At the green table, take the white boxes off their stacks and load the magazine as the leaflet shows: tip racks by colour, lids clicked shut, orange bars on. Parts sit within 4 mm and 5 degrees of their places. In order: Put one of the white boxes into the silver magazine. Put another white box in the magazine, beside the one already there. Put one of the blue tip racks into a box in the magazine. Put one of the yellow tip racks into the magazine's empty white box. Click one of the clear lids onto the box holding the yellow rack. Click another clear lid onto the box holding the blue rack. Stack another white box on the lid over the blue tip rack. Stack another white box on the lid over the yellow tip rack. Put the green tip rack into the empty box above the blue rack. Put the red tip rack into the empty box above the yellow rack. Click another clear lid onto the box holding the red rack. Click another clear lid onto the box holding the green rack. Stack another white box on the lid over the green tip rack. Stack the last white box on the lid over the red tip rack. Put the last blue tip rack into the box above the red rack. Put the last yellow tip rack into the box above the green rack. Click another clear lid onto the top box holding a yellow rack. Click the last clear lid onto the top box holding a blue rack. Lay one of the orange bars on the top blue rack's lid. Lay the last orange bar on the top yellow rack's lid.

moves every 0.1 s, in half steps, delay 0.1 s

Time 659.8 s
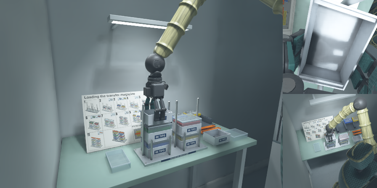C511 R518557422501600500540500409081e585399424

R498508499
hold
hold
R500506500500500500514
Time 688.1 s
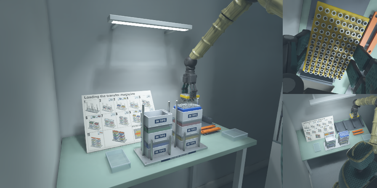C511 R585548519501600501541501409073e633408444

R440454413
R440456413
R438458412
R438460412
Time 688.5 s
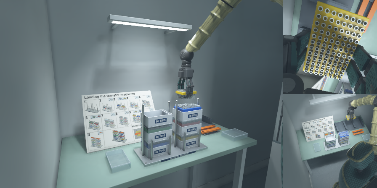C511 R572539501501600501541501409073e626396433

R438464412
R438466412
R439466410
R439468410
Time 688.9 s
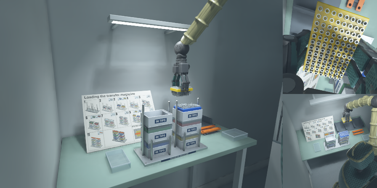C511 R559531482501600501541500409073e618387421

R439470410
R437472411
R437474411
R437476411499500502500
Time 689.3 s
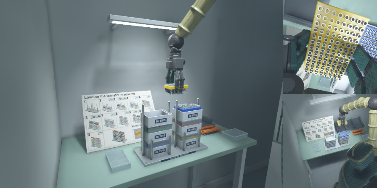C511 R548526466502600501541500409073e612382412

R438478409
R438480409
R436484408
R435488410
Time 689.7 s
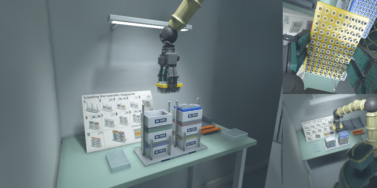C511 R533521444501600501541501409073e602376398

R437494411
R444506418
R455516431
R472524460
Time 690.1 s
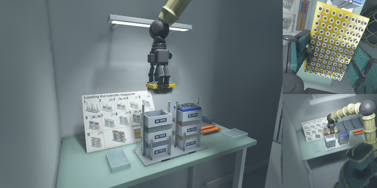C511 R521521425501600501541501409073e592375389

R488526486
R498516499
hold
R500500500
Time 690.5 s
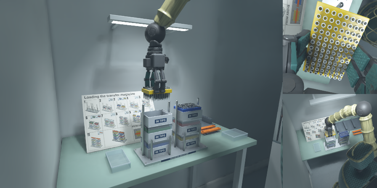C511 R518525422501600500541500409073e590376390

hold
hold
hold
R502500501
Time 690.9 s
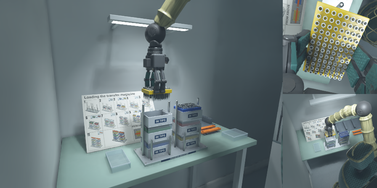C511 R518525422501600501541500409073e589376390

R502500501
hold
hold
R498510499
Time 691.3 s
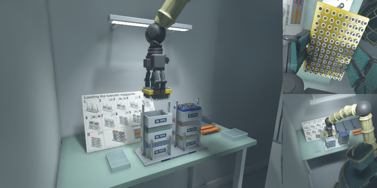C511 R518525423501600501541500409073e589376390

R499520497
R498530499
R500538500
R500552500
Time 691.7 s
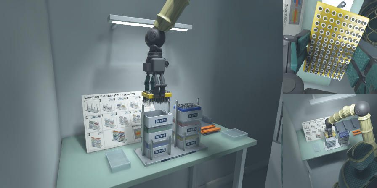C511 R518532422501600501541500409073e585379392

R501566498
R501568498
R500562500
R500544500
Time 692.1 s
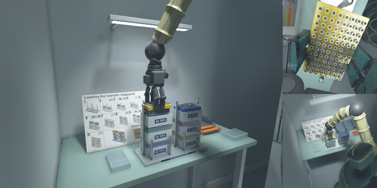C511 R518546423501600500541500409073e576386397

R501528498
R501518498
R501514498
hold
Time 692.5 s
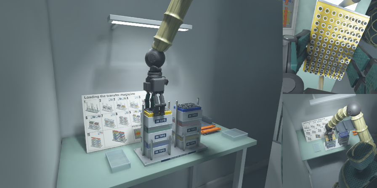C511 R518550422501600501541500409073e572388398

R500504500
hold
hold
R500504500500500500514
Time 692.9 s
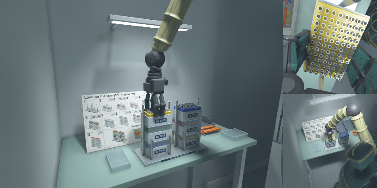C511 R518550422501600501541500409073e572388398

hold
hold
hold
R498492499
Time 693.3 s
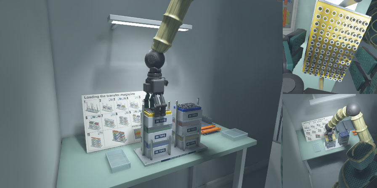C511 R518551422501600500541500409087e572389398

R498482499
R500468500500500500511
R501452498500496500500
R498446496500488500500
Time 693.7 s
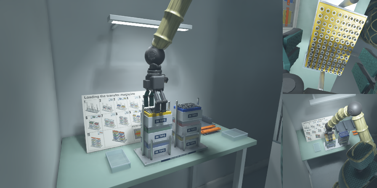C511 R518545423501600501542500409098e576385396

R491450495500474500500
R484456492500466500500
R477460491501464498500e523490500
R470464487501464498500e515494502
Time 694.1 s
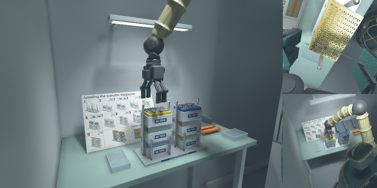C511 R515535421501600501561500421098e584381396

R465466484500464500500e514498508
R463470485498464499500e511502513
R461476484498464499500
R459482483500464500500
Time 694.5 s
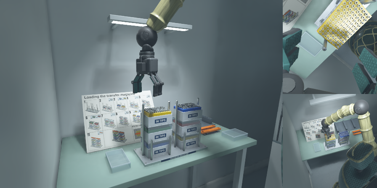C511 R507528418501600501580500441098e586382398

R457488479499464502500
R455494478499464502500
R456502481500464500500
R456510483500464500500
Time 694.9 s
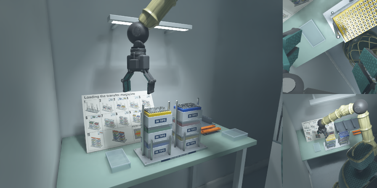C511 R498527413501600501594500465098e583385402

R456518481500466500500
R457526479499466502500
R458536480499464502500
R461550484500464500500
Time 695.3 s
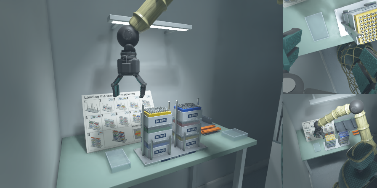C511 R488532409500600501600500491098e576391407

R464564483500464500500
R465576484499464502500
R469590486499466502500
R477600488502470501500
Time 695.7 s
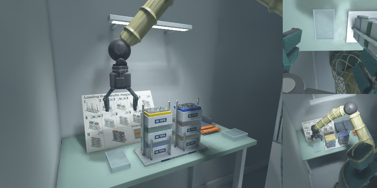C511 R481548406501600501598499518098e564403412

R482604491502472501500
R488606493499476502500
R491606495499478502500
R497602498501484503500
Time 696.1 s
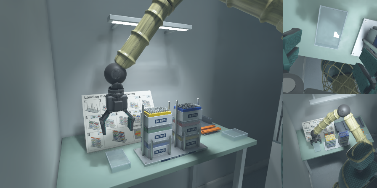C511 R478571405501600500593499536098e551418416

R500592500502490501500
R501570498
R502546501
R503524499
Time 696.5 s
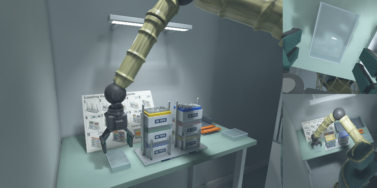C511 R478587404500600501591499540098e543429415

hold
R500500500
R500498500500498500500
R500500500
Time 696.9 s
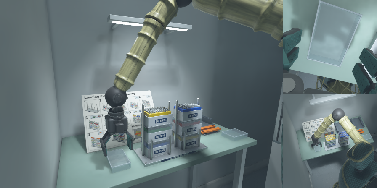C511 R478588404500600501591499541098e542429415

hold
R500504500
R500510500
R500524500
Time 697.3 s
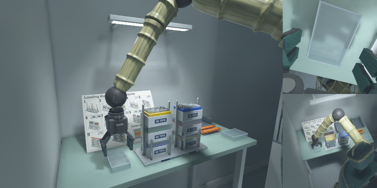C511 R478589405500600501591499541098e542430415

R500542500
R502550501
R500546500
R501536498
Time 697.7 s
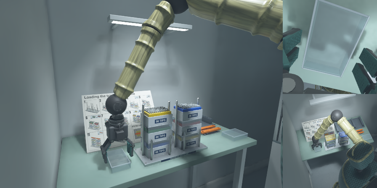C511 R478599405500600501591499541098e537437415

R500524500
R500514500
R500506500
hold
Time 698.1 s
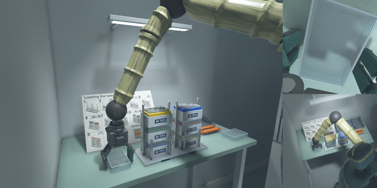C511 R478603405500600501591499541098e536440415

R500498500500498500471
hold
hold
hold
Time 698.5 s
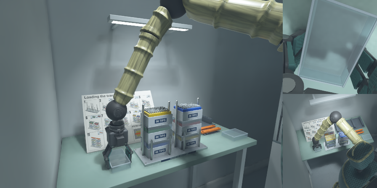C511 R478602405500600501591499542081e536440415

hold
R500500500
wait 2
R500488500
R500474500
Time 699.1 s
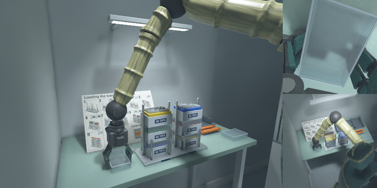C511 R478602405500600501591499542081e536439415

R500448500
R501426498500502500500
R501406498500506500500
R501398498500510500500
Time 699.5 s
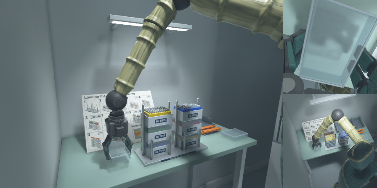C511 R478587405500600501592500540081e543428415

R503392502500514500500
R505392503498518499500
R510392503498522499500
R513394505498524499500
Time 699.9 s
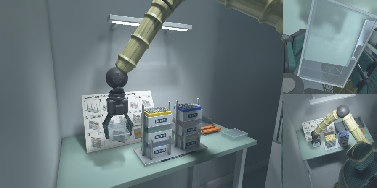C511 R479564405499600501596500528081e555412414

R519394507500528500500
R524398510500530500500
R530404513499532497500
R535414516499536497500
